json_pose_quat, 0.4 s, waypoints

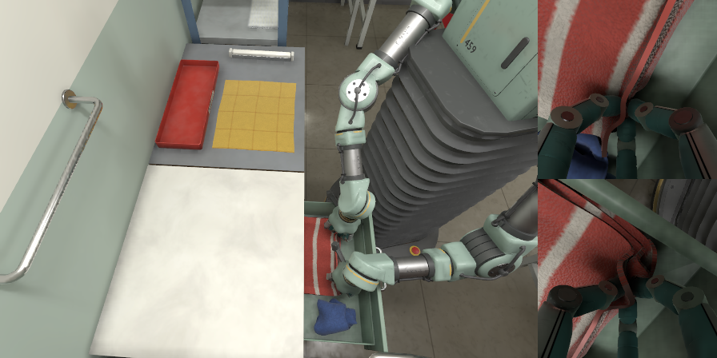R 345 142 624, 0 -1 -100, -97 25 0, 7, tips 0 -9 145, 9 7 146, -12 7 146. L 385 299 623, -1 -7 -100, -76 -65 5, 4, tips 0 7 146, 11 -6 147, -9 -6 146. Base. Camera 628 407 1556, -9 -48 -88, -98 20 -1
{"right": {"position": [0.345, 0.142, 0.624], "rotation": [0.001, 0.612, -0.791, 0.003], "gripper": 0.007, "thumb": [0.000, -0.009, 0.145], "index": [0.009, 0.007, 0.146], "middle": [-0.012, 0.007, 0.146]}, "left": {"position": [0.385, 0.299, 0.623], "rotation": [0.034, 0.907, -0.419, 0.011], "gripper": 0.004, "thumb": [0.000, 0.007, 0.146], "index": [0.011, -0.006, 0.147], "middle": [-0.009, -0.006, 0.146]}, "base": [0.000, 0.000, 0.000]}

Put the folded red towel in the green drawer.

{"right": {"position": [0.344, 0.140, 0.621], "rotation": [0.003, 0.611, -0.792, 0.001], "gripper": 0.020, "thumb": [0.000, 0.009, 0.132], "index": [-0.016, -0.009, 0.125], "middle": [0.013, -0.008, 0.126]}, "left": {"position": [0.385, 0.301, 0.622], "rotation": [0.032, 0.907, -0.419, 0.009], "gripper": 0.025, "thumb": [0.000, -0.013, 0.132], "index": [-0.016, 0.010, 0.124], "middle": [0.016, 0.010, 0.125]}, "base": [0.001, 0.000, 0.000]}
